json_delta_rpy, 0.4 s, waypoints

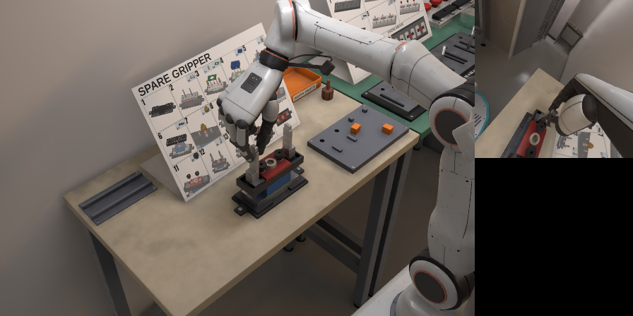R 501 115 165, -1 0 -100, -1 100 0, 0, tips 22 51 176, 24 80 178, 9 64 89, -14 61 79, -33 59 72. Base. Camera -169 690 942, 58 -46 -67, -65 -76 -4

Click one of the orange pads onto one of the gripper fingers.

{"arm": {"position": {"x": 0.6, "y": 0.2, "z": -0.8}, "rotation": {"roll": 0.0, "pitch": -0.8, "yaw": -0.1}, "grip": 0.04, "thumb": {"thumb_x": 0.9, "thumb_y": -3.8, "thumb_z": 0.0}, "index": {"index_x": -1.6, "index_y": 5.0, "index_z": 0.0}, "middle": {"middle_x": 0.0, "middle_y": -1.0, "middle_z": 6.5}, "ring": {"ring_x": -0.4, "ring_y": -2.6, "ring_z": 6.0}, "little": {"little_x": 1.8, "little_y": -1.5, "little_z": 3.5}}, "base": {"forward": 0.2, "left": -0.1, "turn_left": 0.0}}
